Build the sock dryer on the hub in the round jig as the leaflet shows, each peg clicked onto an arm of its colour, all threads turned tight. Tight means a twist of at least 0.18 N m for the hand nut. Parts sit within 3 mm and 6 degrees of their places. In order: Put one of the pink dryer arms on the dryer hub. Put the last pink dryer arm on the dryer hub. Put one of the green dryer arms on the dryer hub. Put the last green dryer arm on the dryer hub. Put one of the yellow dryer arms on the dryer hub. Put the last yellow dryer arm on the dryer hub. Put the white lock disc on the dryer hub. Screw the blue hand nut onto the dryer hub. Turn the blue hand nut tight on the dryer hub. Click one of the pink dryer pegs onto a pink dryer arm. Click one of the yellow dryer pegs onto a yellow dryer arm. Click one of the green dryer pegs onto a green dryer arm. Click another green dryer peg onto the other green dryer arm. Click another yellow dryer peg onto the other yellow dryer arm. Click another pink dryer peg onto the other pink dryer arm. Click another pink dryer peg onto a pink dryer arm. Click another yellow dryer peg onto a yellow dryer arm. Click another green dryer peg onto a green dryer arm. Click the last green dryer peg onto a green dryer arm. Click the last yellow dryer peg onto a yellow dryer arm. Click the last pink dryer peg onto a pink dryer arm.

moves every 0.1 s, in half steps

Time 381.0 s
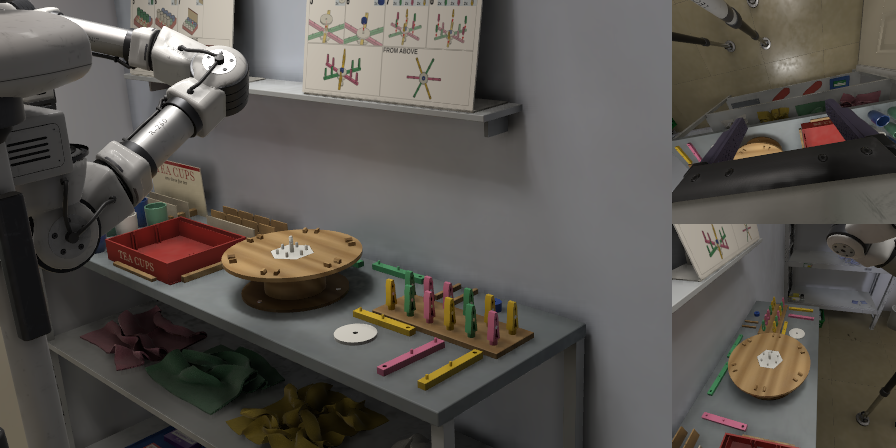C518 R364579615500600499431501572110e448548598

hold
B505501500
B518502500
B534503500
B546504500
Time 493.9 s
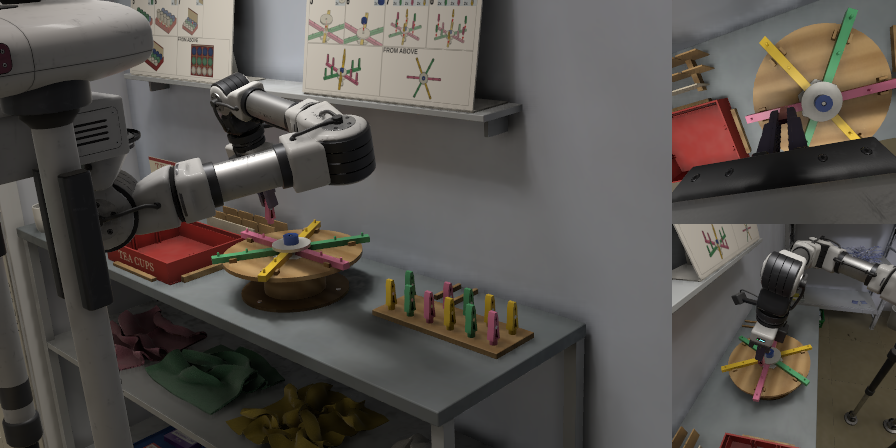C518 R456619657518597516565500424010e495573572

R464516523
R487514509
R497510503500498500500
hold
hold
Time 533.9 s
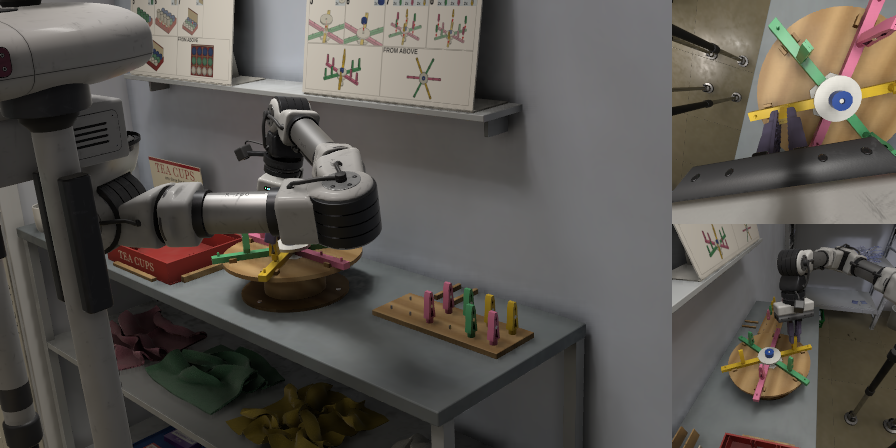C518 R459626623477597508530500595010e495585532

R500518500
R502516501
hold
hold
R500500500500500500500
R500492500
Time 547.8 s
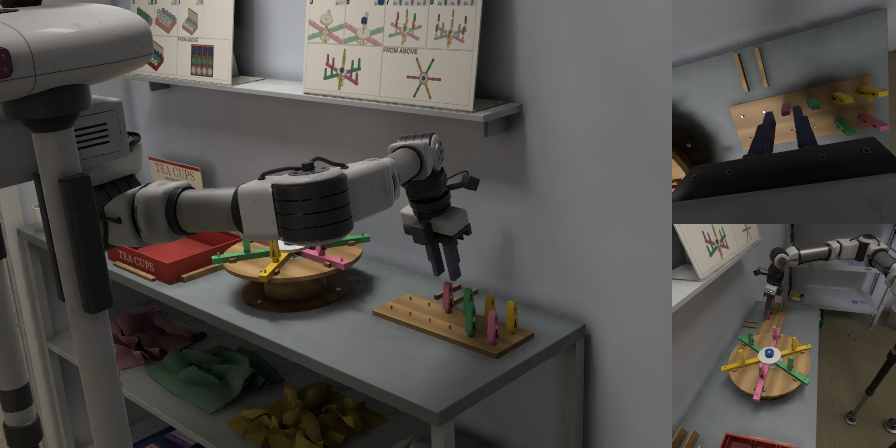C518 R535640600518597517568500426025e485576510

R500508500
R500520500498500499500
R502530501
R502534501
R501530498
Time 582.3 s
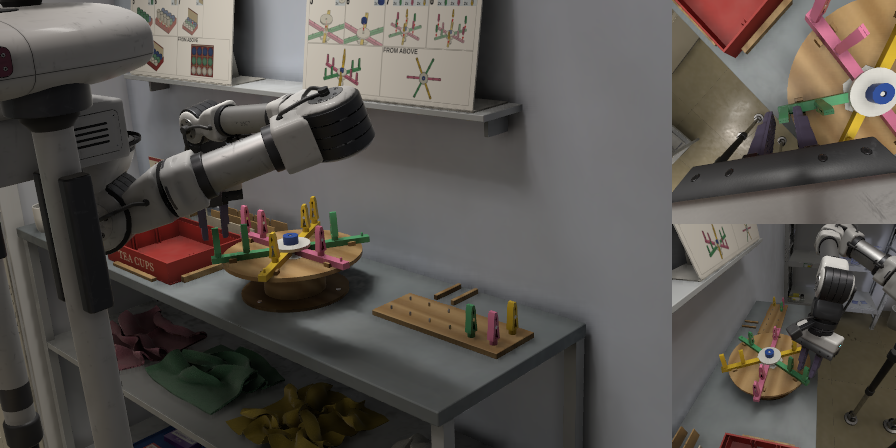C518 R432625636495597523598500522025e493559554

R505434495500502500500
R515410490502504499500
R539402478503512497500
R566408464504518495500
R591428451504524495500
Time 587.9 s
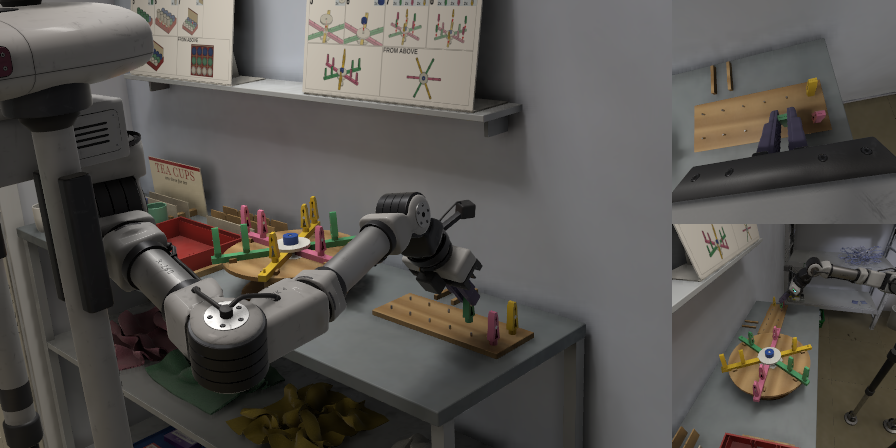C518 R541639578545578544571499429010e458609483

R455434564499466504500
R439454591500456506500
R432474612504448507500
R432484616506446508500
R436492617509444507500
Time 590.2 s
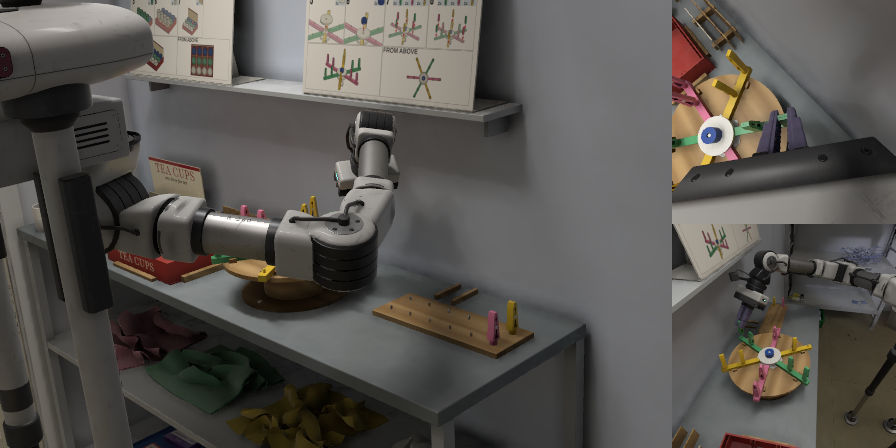C518 R500623652486578561598500522010e493599530

R496504505
R497506503
hold
R500506500
R500508500
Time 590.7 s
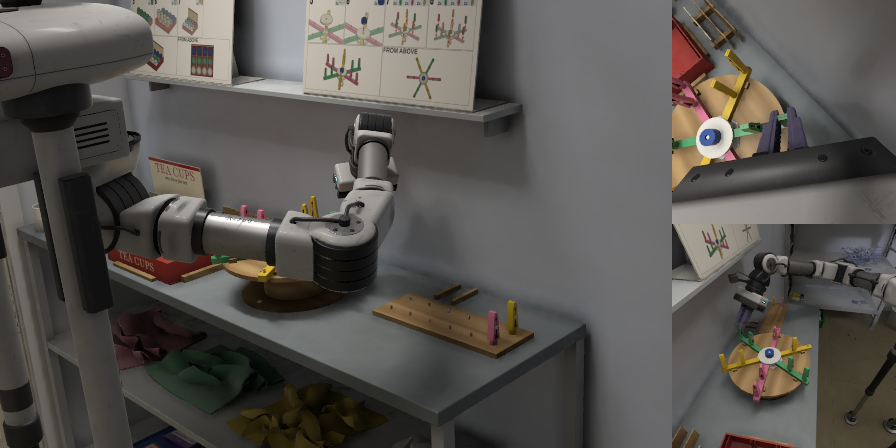C518 R500624652486578561598500522010e493599530

R500510500
R500512500
R500514500
R500516500
R500520500
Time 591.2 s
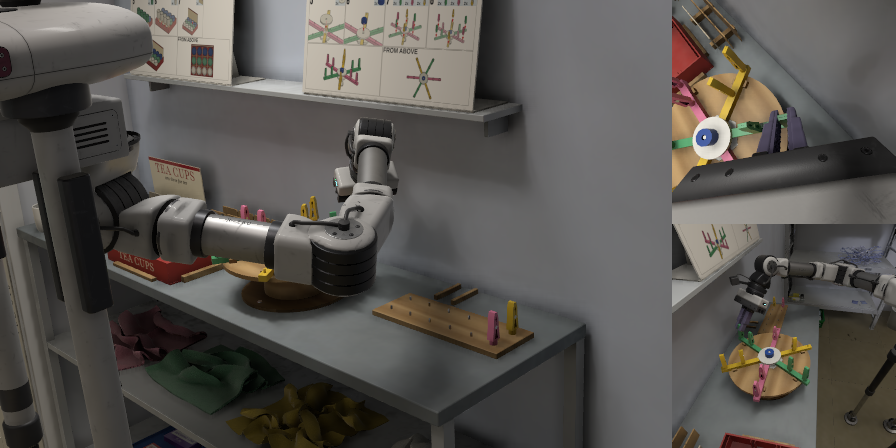C518 R500626652486577562598500522010e493600530

hold
hold
hold
R500500500
R500492500
hold
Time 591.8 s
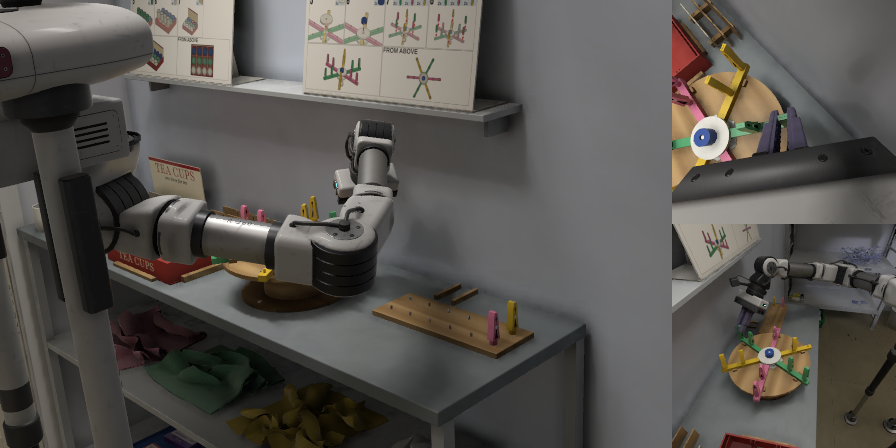C518 R500626652486578561598500522010e493600530

R500492500
hold
hold
hold
R500504500
R502508501500500500515
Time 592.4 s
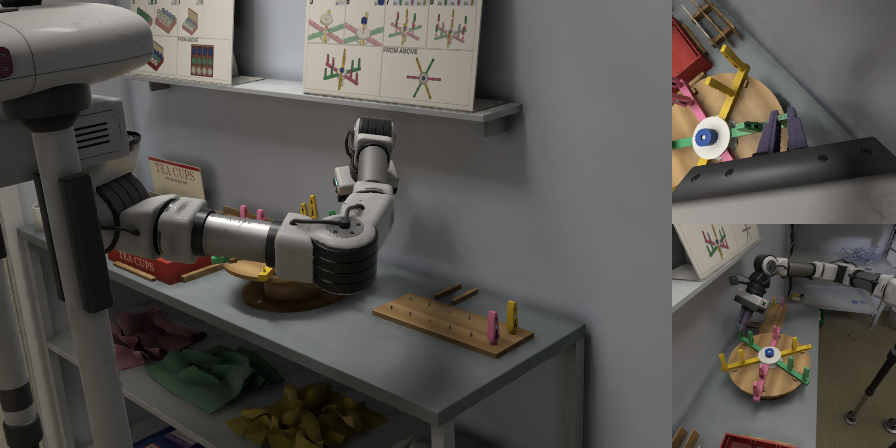C518 R500626652486578561598500522010e493600530

hold
R500502500
hold
hold
hold
R500484500
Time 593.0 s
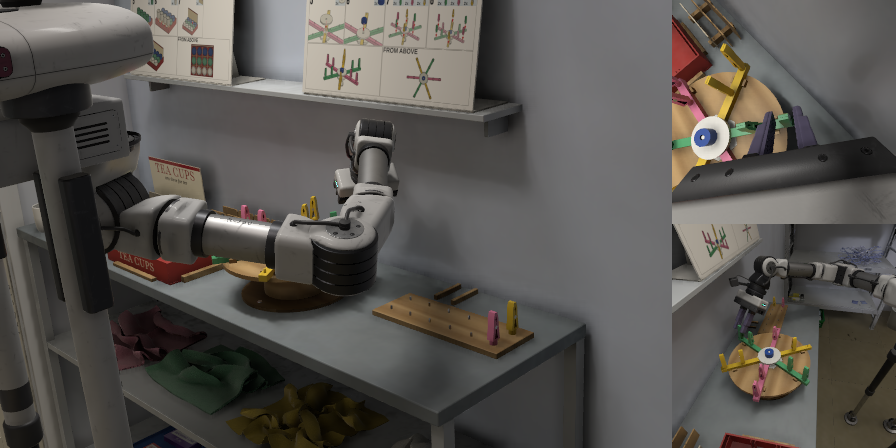C518 R500627652486578561598500522025e493600530

R501470498502502499500
R502468484508506494500
R505478466513510489500
R516492436520518489500
R527502412524526490500
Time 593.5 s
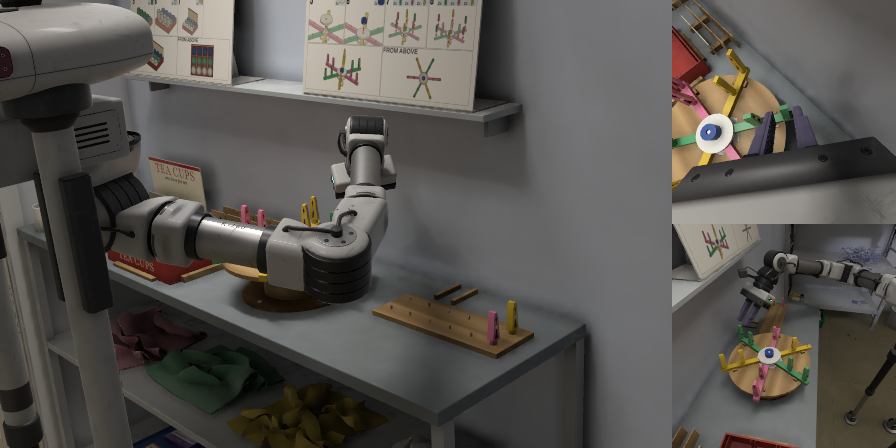C518 R501621646495573568599493514025e489601520

R544508394517532505500
R560508390505532518500
R581508394494538523500
R596510402486544521500
R601512406481548517500
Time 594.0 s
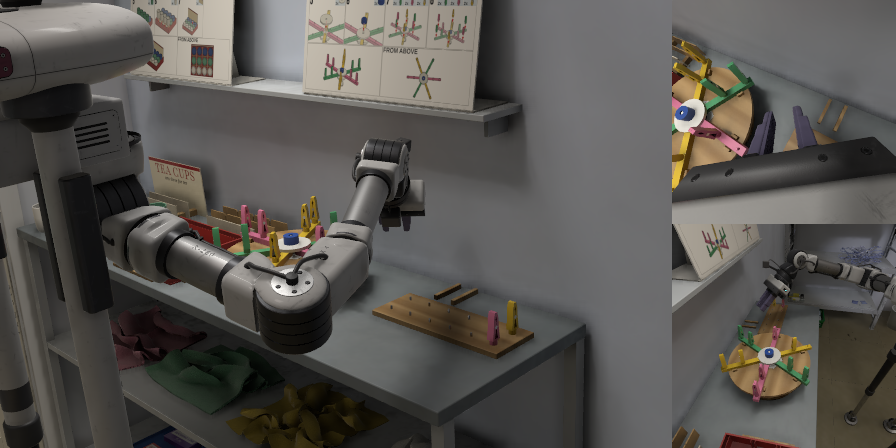C518 R518623619510571569598503482025e476605500

R603514406477550514500
R599516405473552513500
R596518402472554513500
R592522399472550511500
R589528396475544510500
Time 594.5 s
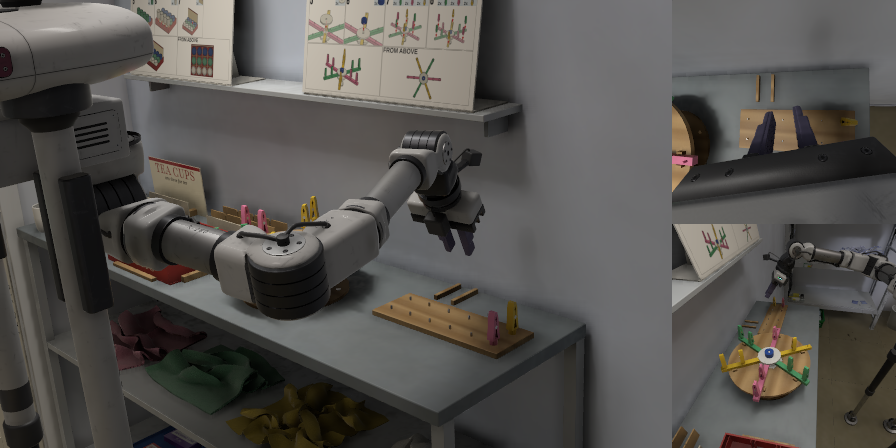C518 R543628595527586543580505440025e476592497

R581538402478532506500
R570546414485520502500
R547546443491510502500
R525538470
R508524492e499520502
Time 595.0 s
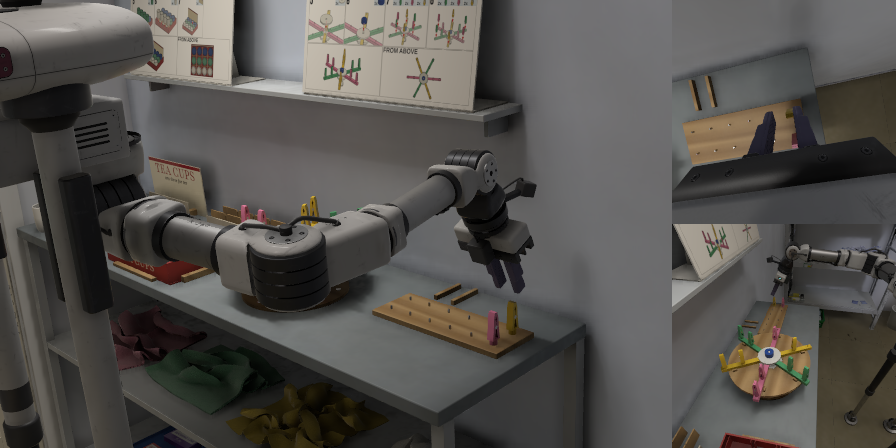C518 R558638576529591528568501427025e477591497

R502514499e498514499
hold
hold
hold
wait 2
R501510498500502500500
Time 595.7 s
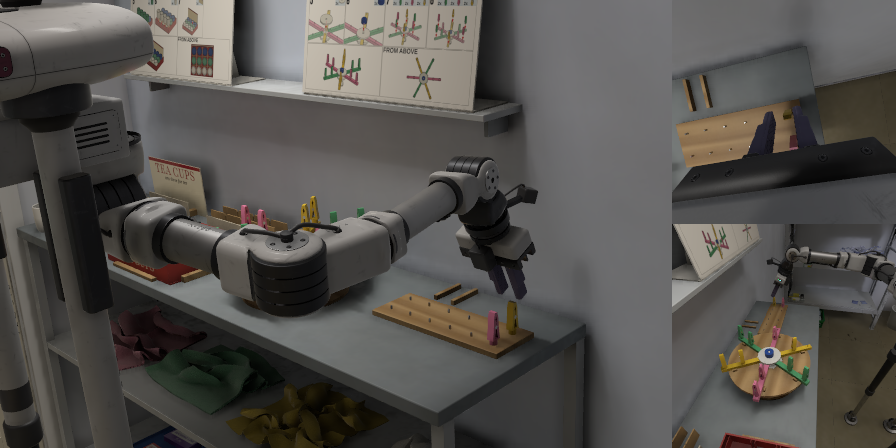C518 R558639576530591528568500427025e477593497

R503520497
R503530497500502500500
R502534499
R500530500
R500522500
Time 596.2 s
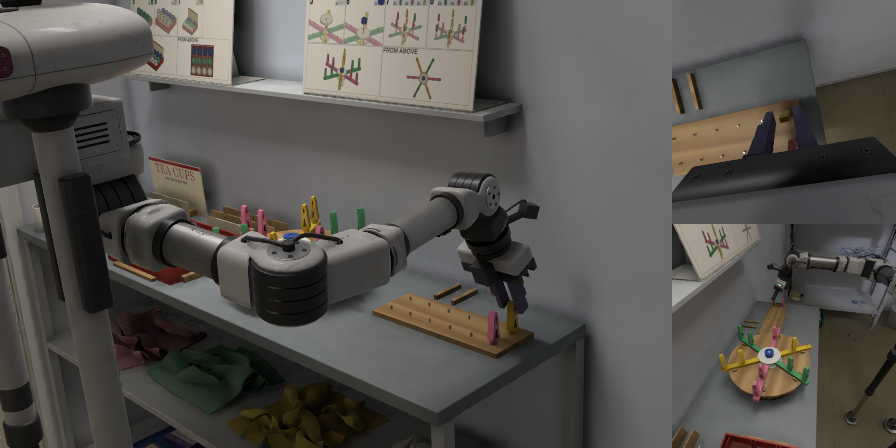C518 R559646576530591528567500426025e476596497

hold
R500504500
hold
R500500500500500500474
hold
hold
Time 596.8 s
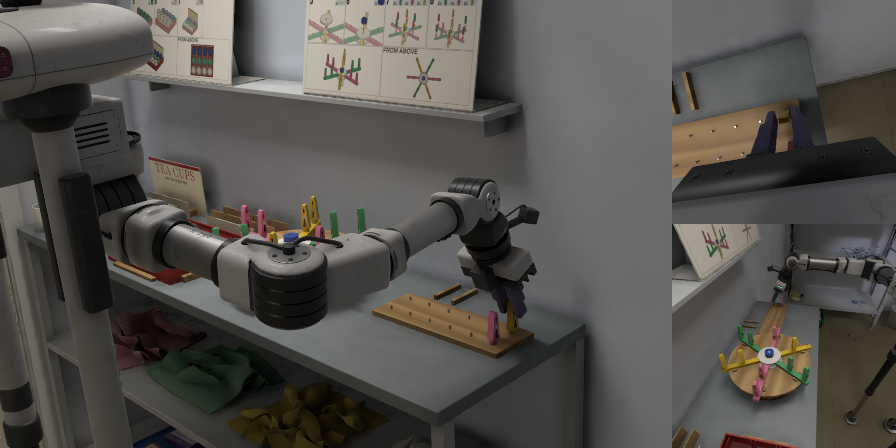C518 R559648576530591527567500426013e476597497

hold
hold
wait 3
R500484500
R498464501498498499500
R484434506495486496500
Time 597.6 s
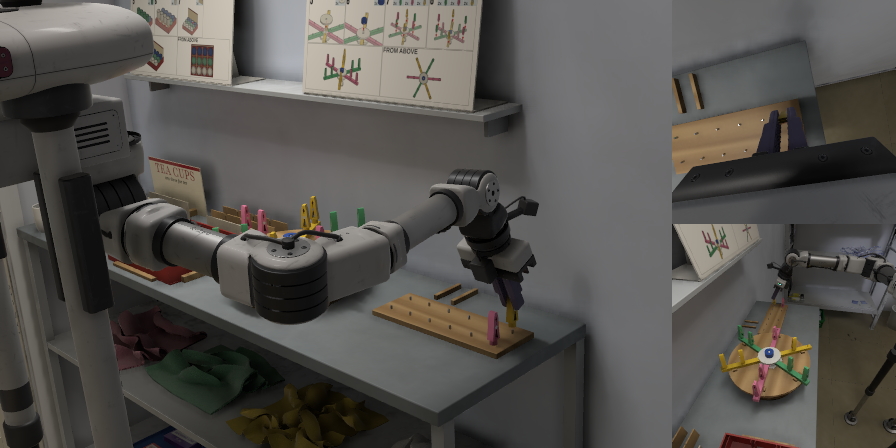C518 R559644576530591527568500426010e476595497

R463414515490470493500
R431412524485456496500
R404430531482444499500
R390450538481434503500
R385466541480430505500
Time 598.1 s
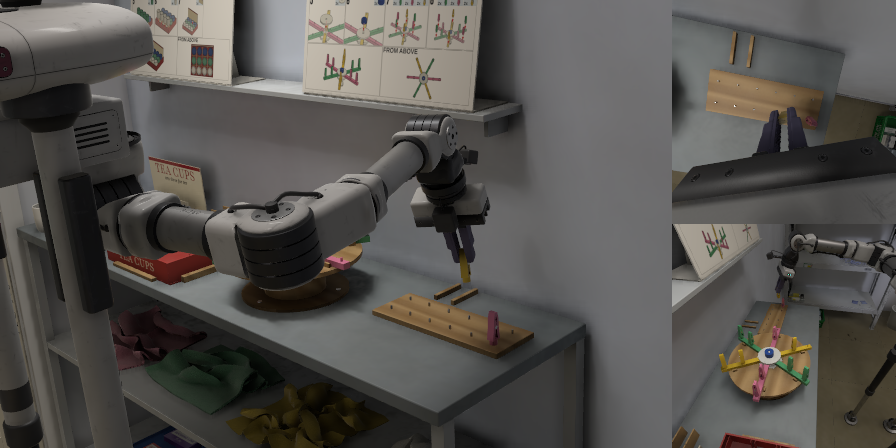C518 R538625583520595526593489465010e475583495

R380476541481426507500
R380482541483422510500e511488513
R381488540487418511500e516500519
R383492540490418512500
R381494540496418513500
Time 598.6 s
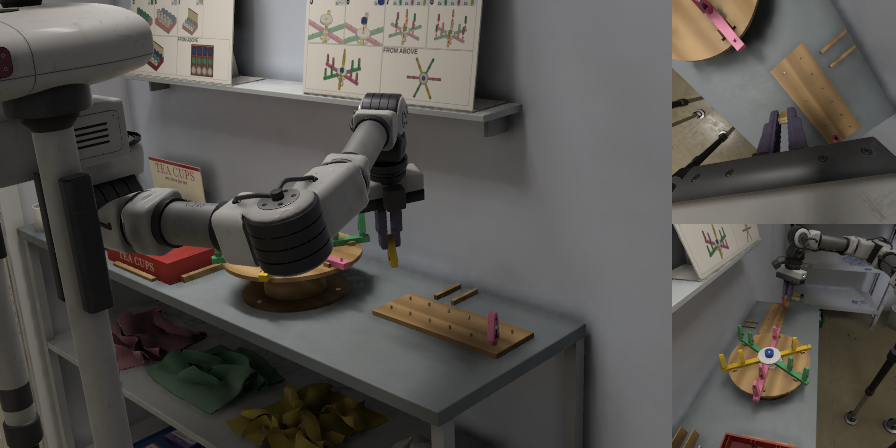C518 R511621592500598521596494527010e477580498

R380496541498418514500
R379498541502420515500
R377498540506424516500
R374498542510430517500
R374498542512434516500
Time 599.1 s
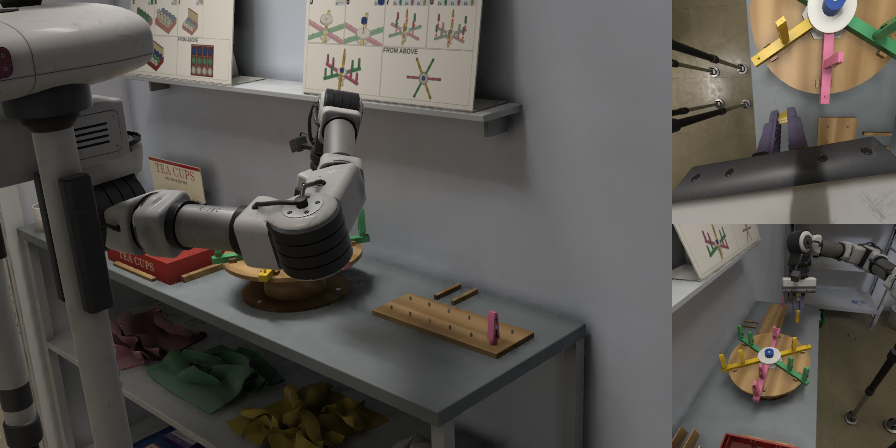C518 R477620603474595515553502585010e483584506

R377500540512444516500
R386502535511456513500
R414506526507476510500
R446510516502490507500
R475508510500498506500
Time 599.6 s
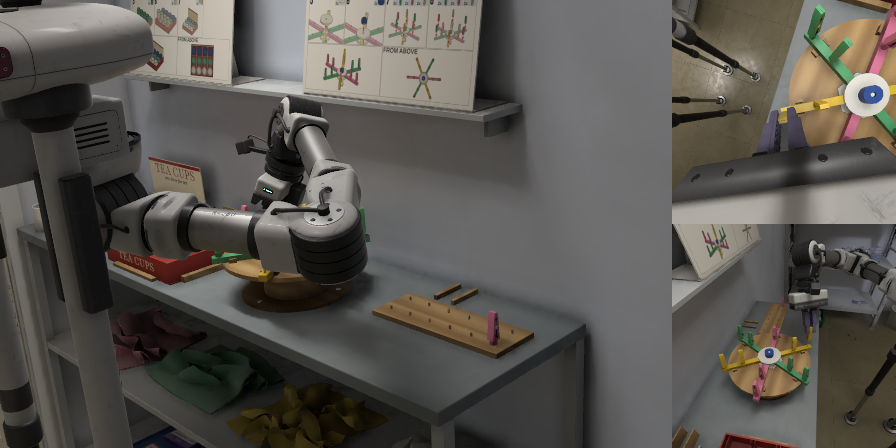C518 R455621609462592512529500596010e489590516

R490506506
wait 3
R500500500
hold
hold
R500504500
R502510499
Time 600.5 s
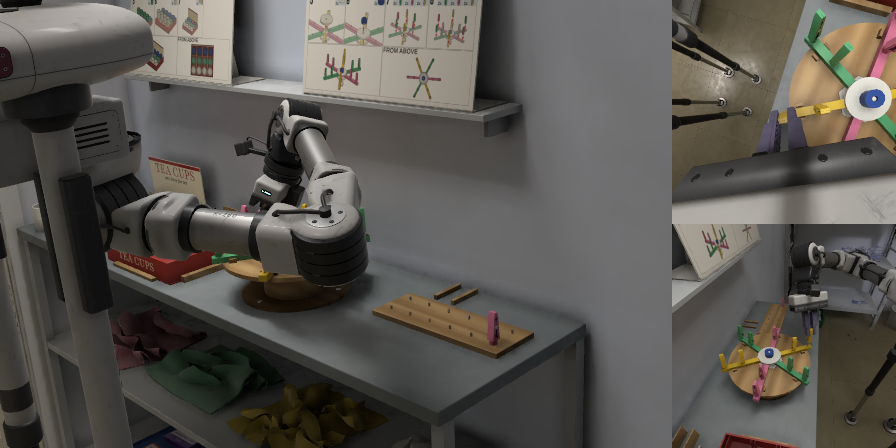C518 R455622610461591512529500596010e489591517

R502514499
R502512501
R500512500
R500512500
R500512500
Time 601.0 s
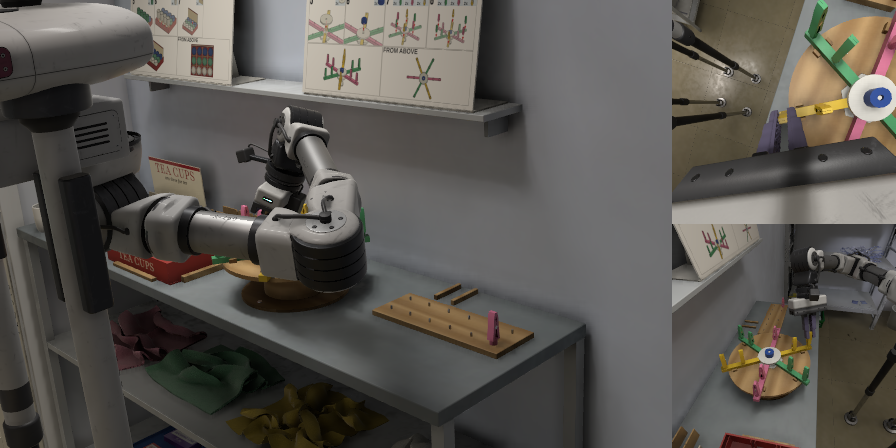C518 R455625610461591512529500596010e489593516

R500514500
R500516500
R500518500
hold
hold
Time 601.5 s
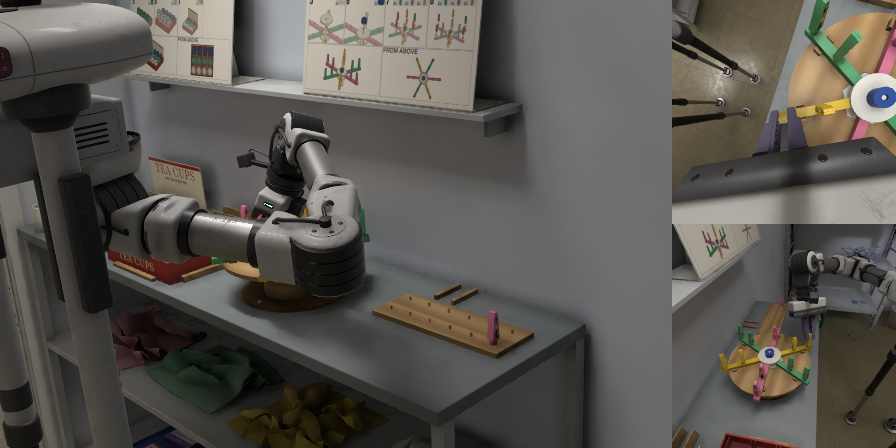C518 R455627610461591512529500596010e488594516

hold
R500500500
R500492500
R500490500
hold
hold
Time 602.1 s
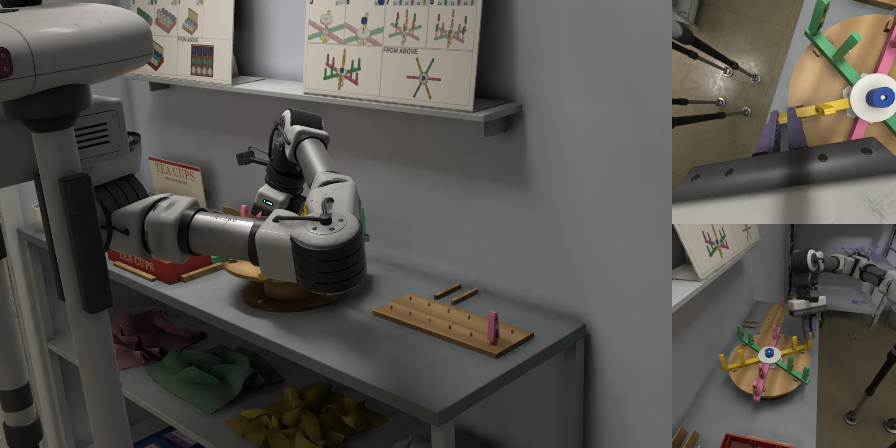C518 R455626610461591512529500596010e488594516

hold
hold
R501504498
R501508498500500500515
hold
R500502500
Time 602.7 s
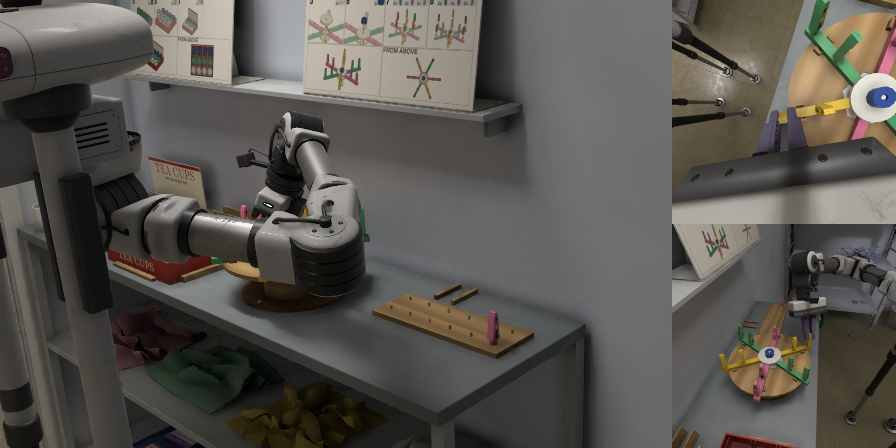C518 R455627610461591512529500596016e488594516

hold
hold
hold
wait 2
R500484500
R502466499
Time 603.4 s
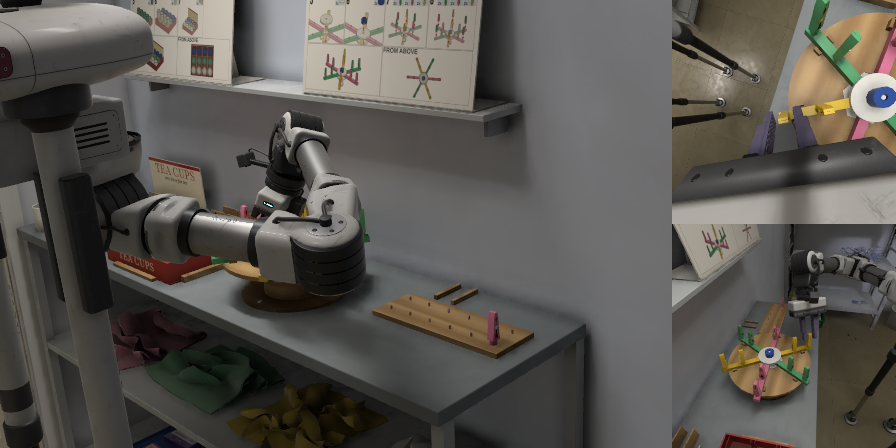C518 R455626610461591512529500596025e488594516

R512440495498506499500
R527424487494512498500
R558426472489528495500
R587444458485544494500
R607464451481558493500
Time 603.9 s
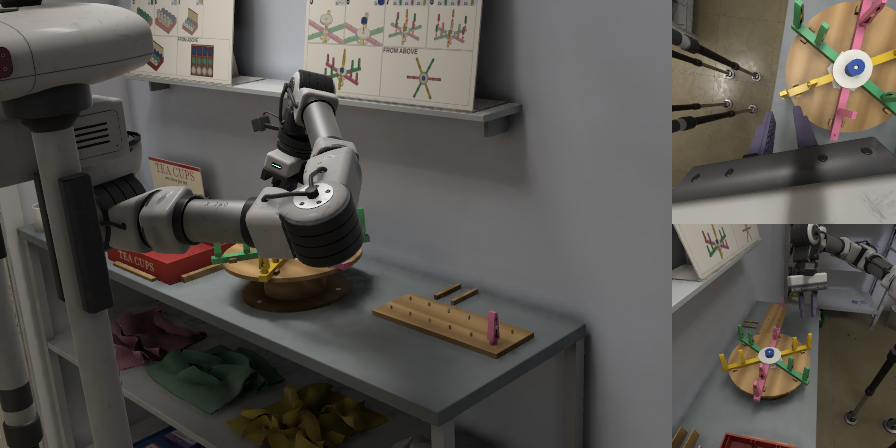C518 R466610605466593513547505588025e486582511

R611478450482566491500
R611488450482570489500
R611492450484574489500
R610498450486578490500
R609502451489580489500e469460471
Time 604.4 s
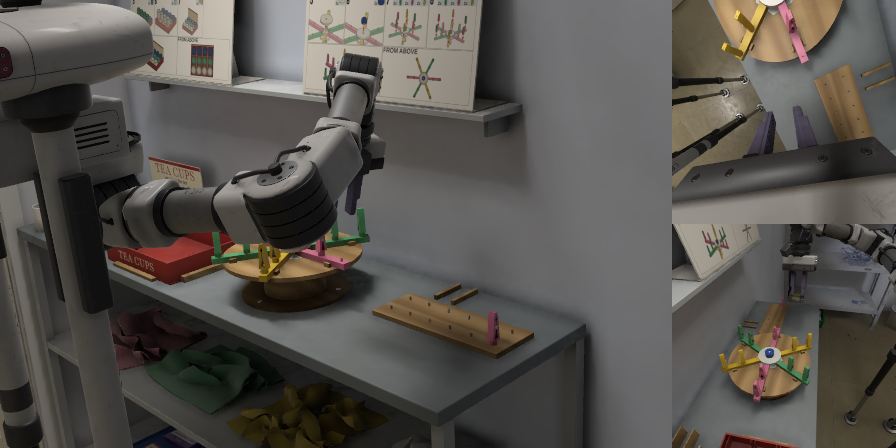C518 R494606592482597515590510543025e478571500

R607508451491580489500e472464475
R608512453495580488500
R608520453497580489500
R607528453501580490500
R607540453505576491500
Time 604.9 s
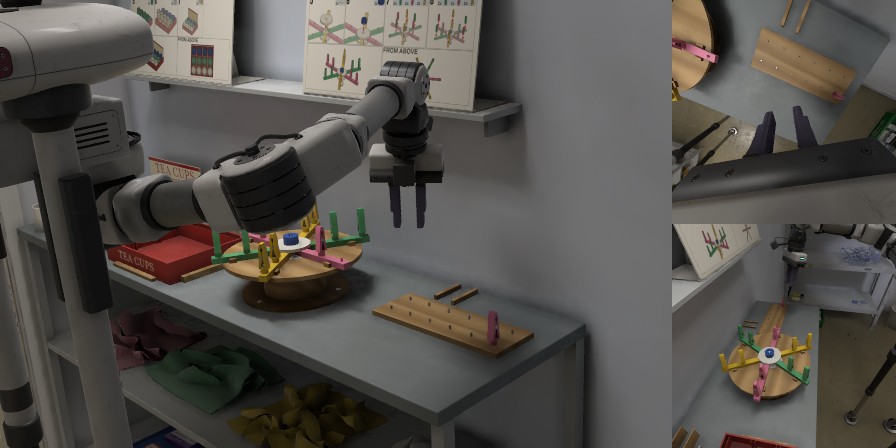C518 R521610580502599515596503473025e473566496

R605552452507572490500
R599568457507564491500
R590580461508556492500
R573592468506538493500
R555594476503520497500
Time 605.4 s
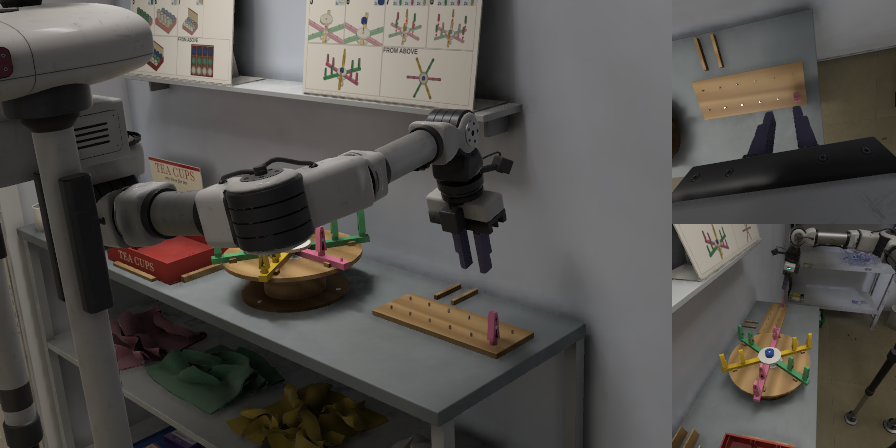C518 R545627569516597516570500429025e473573494

R532576490
R513550497501502498500
R502526501
R500512500
R500504500
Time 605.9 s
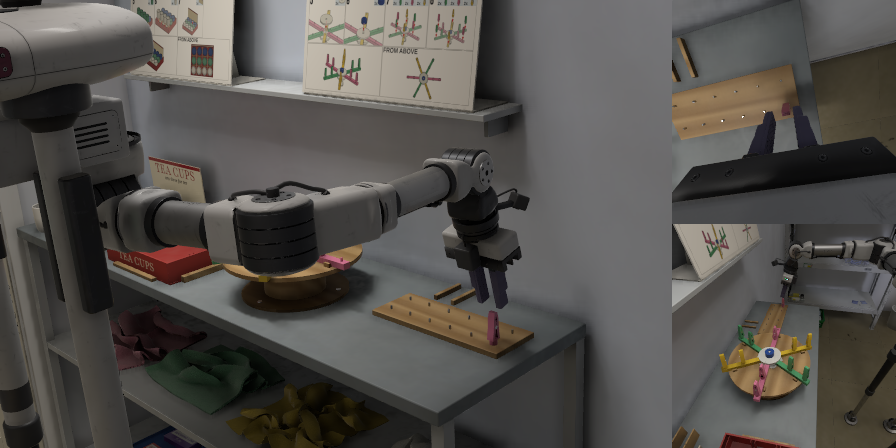C518 R549639567518597516568500426025e474579495

hold
hold
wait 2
R500510500
R501520498
R501532498
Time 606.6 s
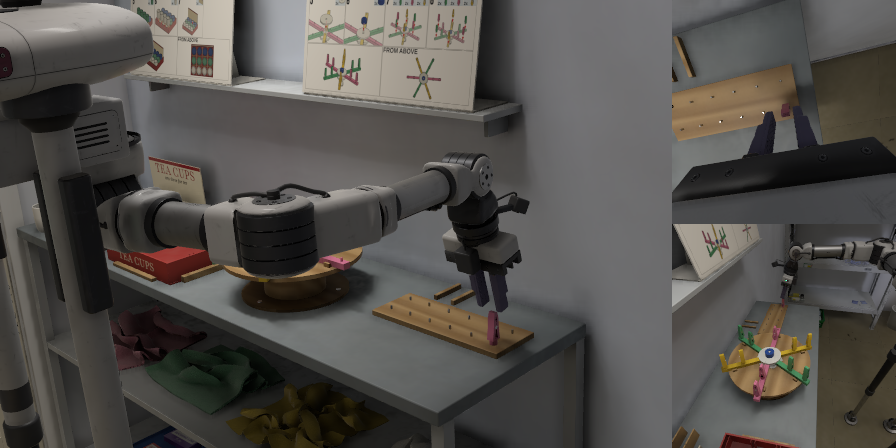C518 R549641567518597516568500427025e474580494

R501536498
R500532500
R500520500
R500510500
hold
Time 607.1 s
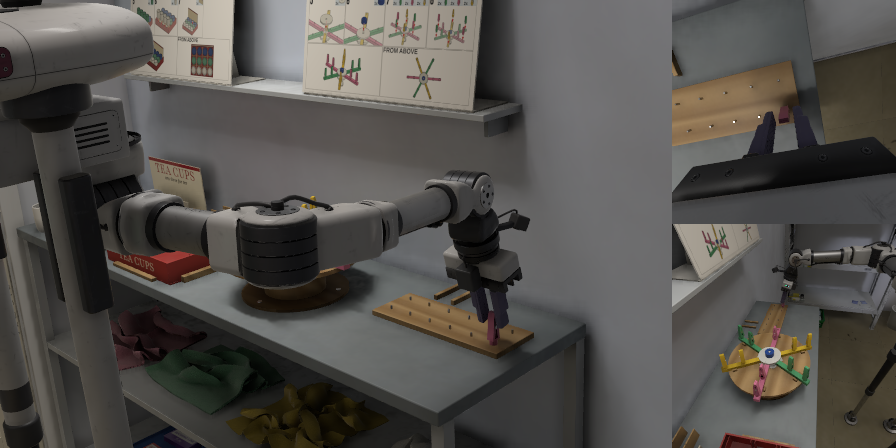C518 R549647567518597516568500427025e475583494

hold
R500500500500500500474
hold
hold
hold
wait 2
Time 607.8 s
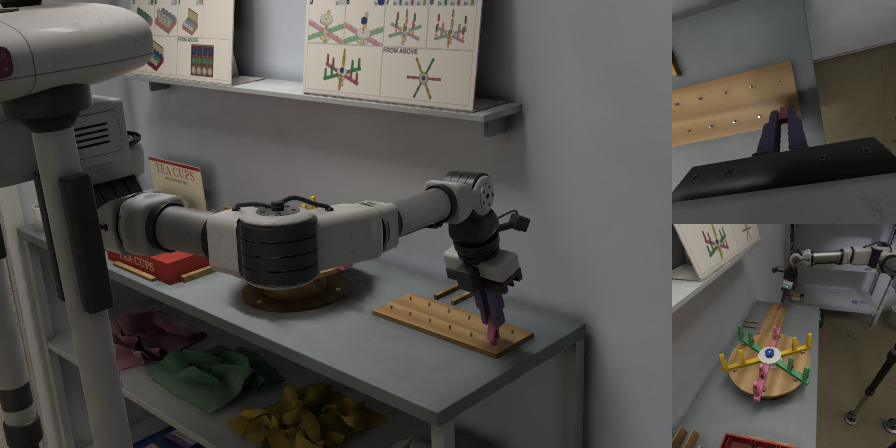C518 R549648567518597516568500427010e475583494

hold
hold
R500484500
R500464500
R495430505
R487404511
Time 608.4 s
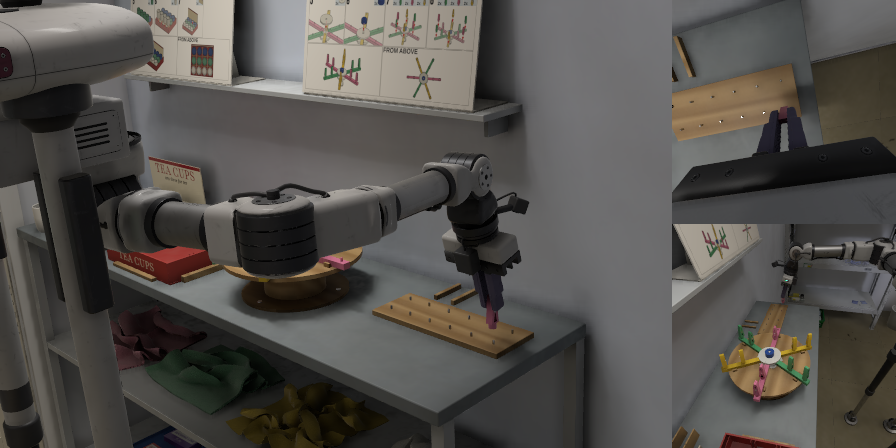C518 R549641567518597516568500426010e474580494

R467392528
R448396546
R428418565
R412442577
R404466585
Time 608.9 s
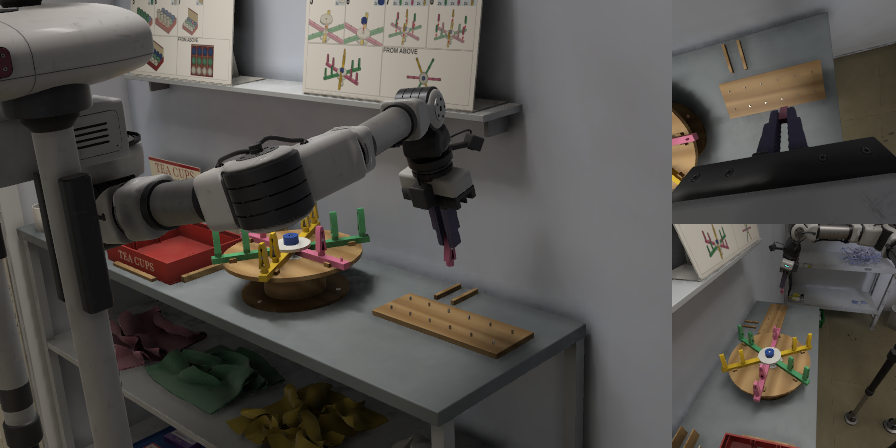C518 R532617582518597516568499426010e473566496

R401478587
R401490589e519480530
R398496590
R398502590
R401506589
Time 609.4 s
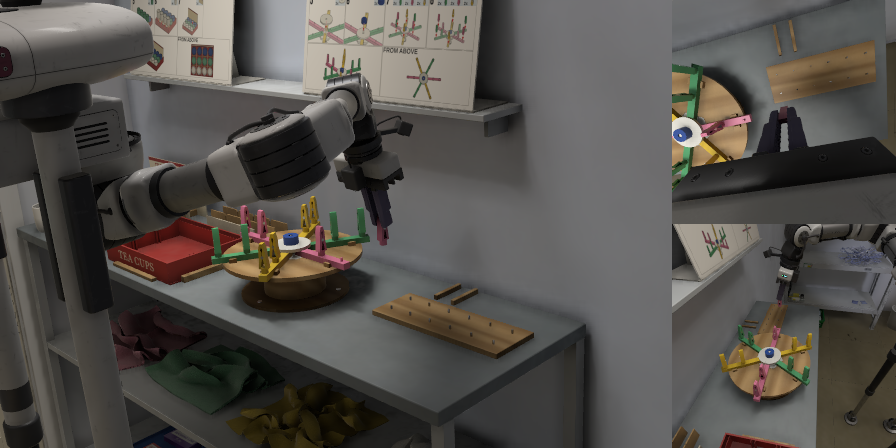C518 R506615604518597516568499426010e478559505

R406516584
R417524574
R442528552
R467526528
R489518511
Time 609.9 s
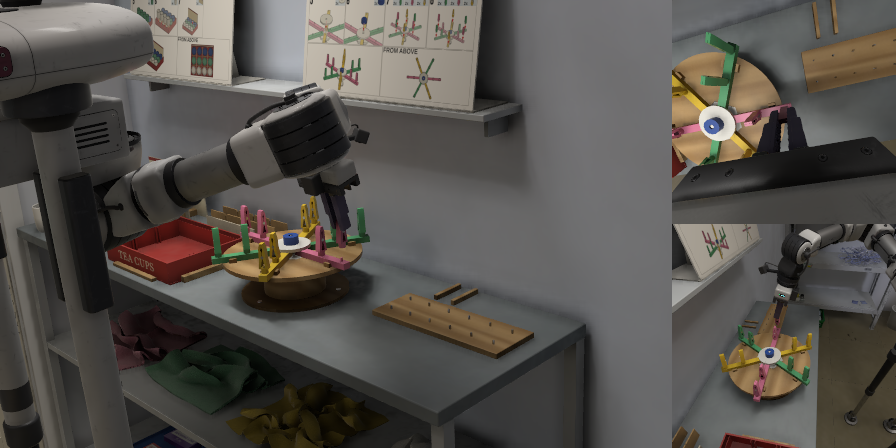C518 R491620617518597516568499426010e484555519

R495510503
hold
hold
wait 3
R502506499
R502512499
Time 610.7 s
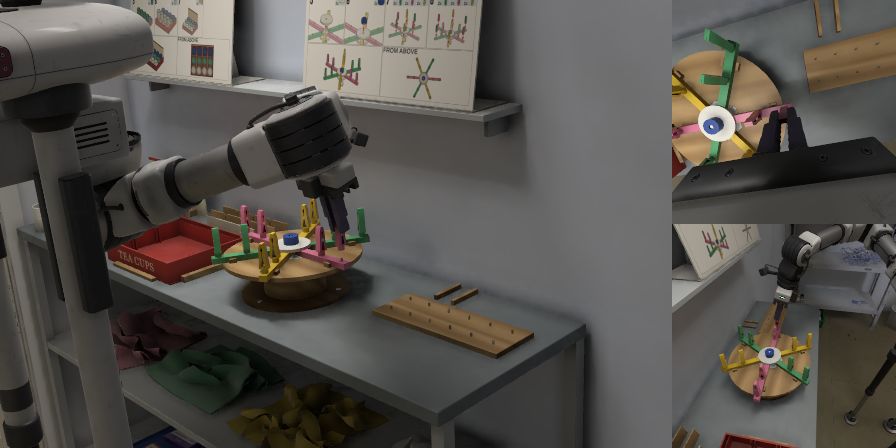C518 R491622618518597516568500426010e485556519

R501516498
R500514500
R500512500
R500512500
R500514500
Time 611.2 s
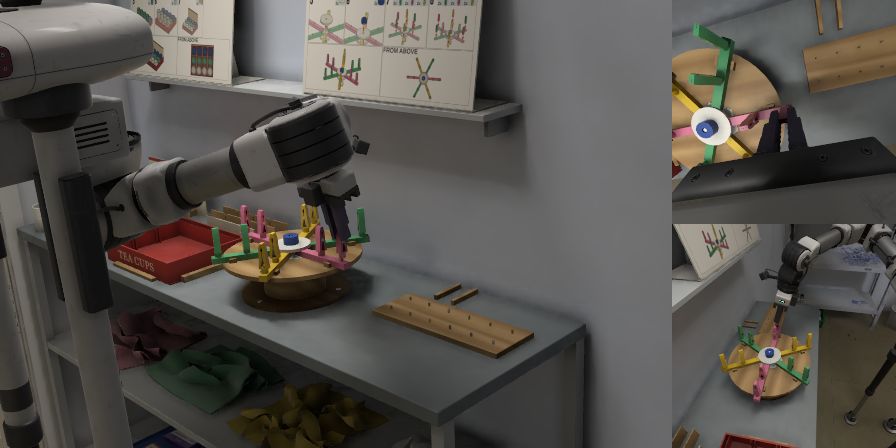C518 R491625617518597516568500426010e485558519

R500516500
R500520500
R500524500
hold
hold
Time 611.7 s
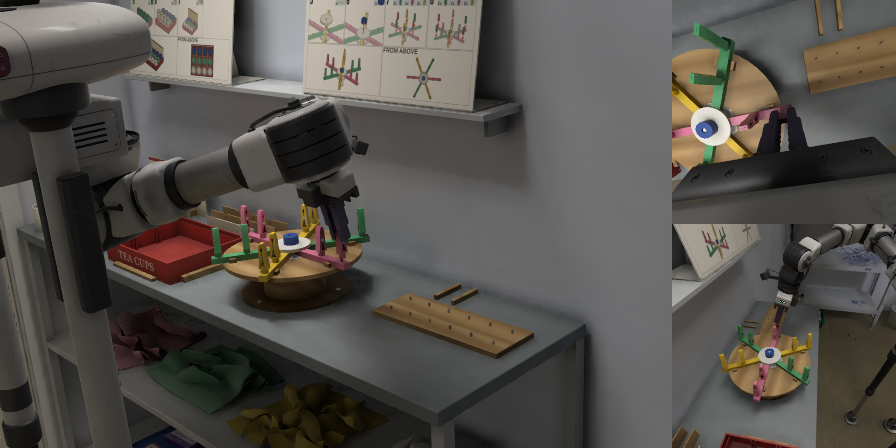C518 R491625617519597517568500426010e485558519

R502520501
R502512501
R500496500499500502500
R500480500
R500476500
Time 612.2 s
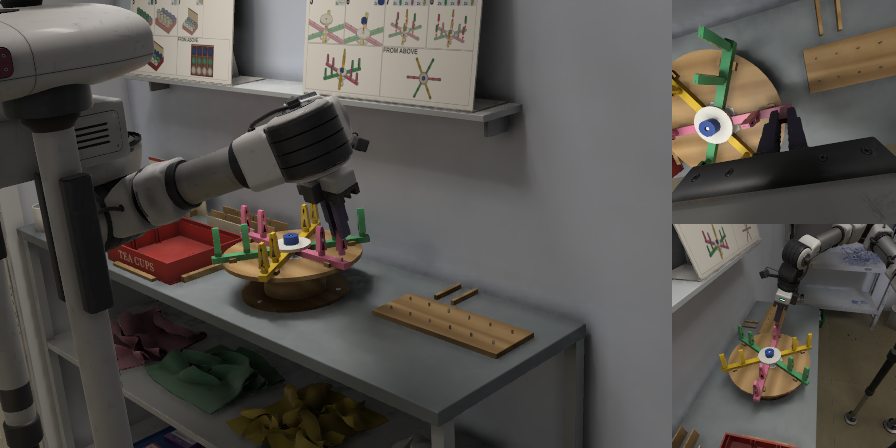C518 R491623618518597516568500426010e485557518

R500484500
hold
hold
hold
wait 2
R500504500
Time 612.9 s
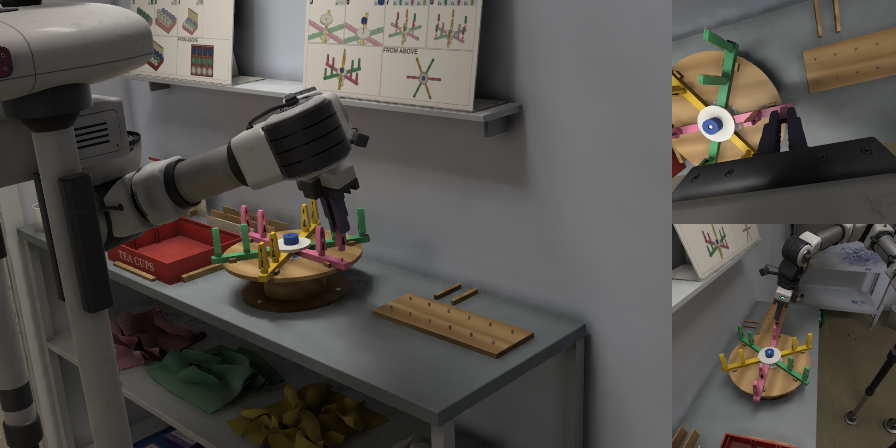C518 R491622618518597516568500426010e484556518

R500510500
R498514499
R498514499
R500512500
R500508500
